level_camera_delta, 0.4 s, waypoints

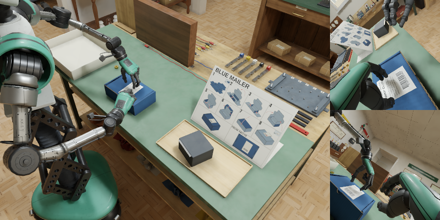R -170 860 930, 24 64 73, 22 -77 60, 23, tips 16 28 125, 24 65 126, 6 65 125, -10 40 66, -21 39 59. L -185 920 1122, -1 100 1, -79 -1 61, 52, tips 15 -14 124, 24 -81 126, 6 -81 126, -10 -40 66, -22 -39 60. Base. Camera 1847, 0 71 71, 100 0 0

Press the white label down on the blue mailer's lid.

R499500500500500500501t500500500i500500500m500499499r500500500l500500500 L428457537500491499509t500506500i500496500m500497500r500500500l500500499 B500500500
